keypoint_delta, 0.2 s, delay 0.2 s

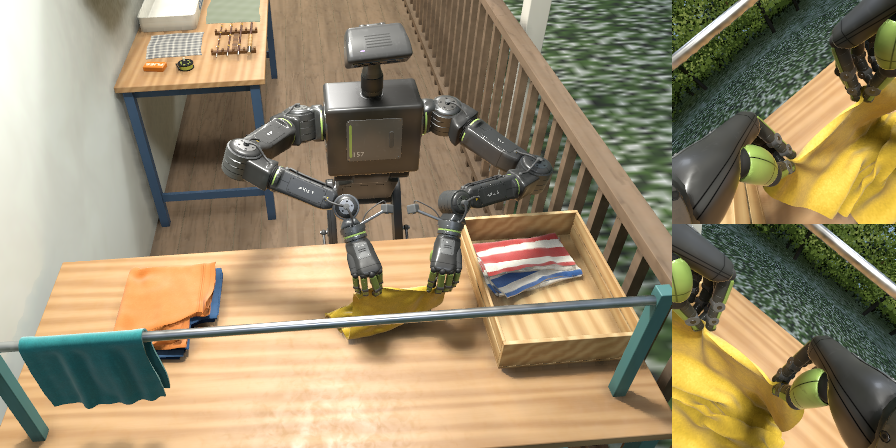R 68 1153 1051, 15 98 -13, 27 -16 -95, 0, tips 16 39 125, 22 51 126, 9 52 126, -13 47 122, -28 49 109. L 214 1158 1060, -13 98 -14, 16 16 98, 0, tips 15 -38 125, 23 -51 126, 3 -50 126, -13 -47 121, -28 -49 110. Base. Camera 2119, -2 66 75, 100 3 0

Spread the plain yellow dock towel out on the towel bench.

R499456518500500497500500497t504540478i497476488m497487493r500501500l500500500 L498456518499499499499499499t502478492i497512495m501508496r500499500l500499500
